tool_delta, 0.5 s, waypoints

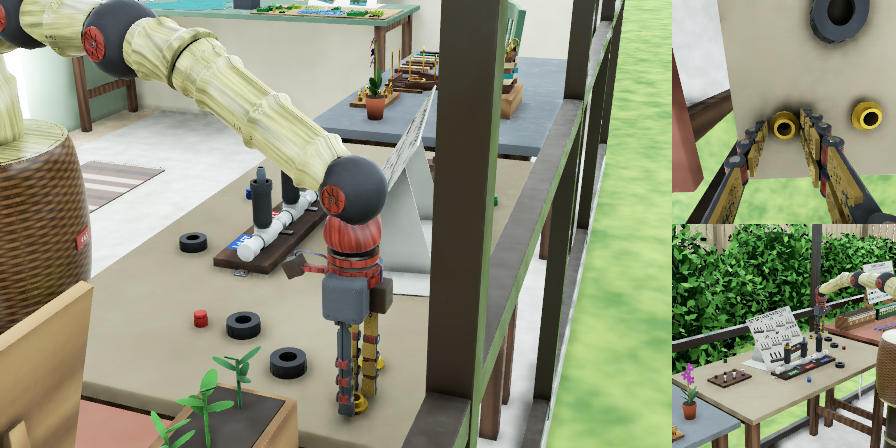R 18 603 887, 0 100 0, 35 0 94, 41. Base. Camera 633, 0 38 92, 100 1 0

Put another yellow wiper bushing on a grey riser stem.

R500500500500500500475 B500500500
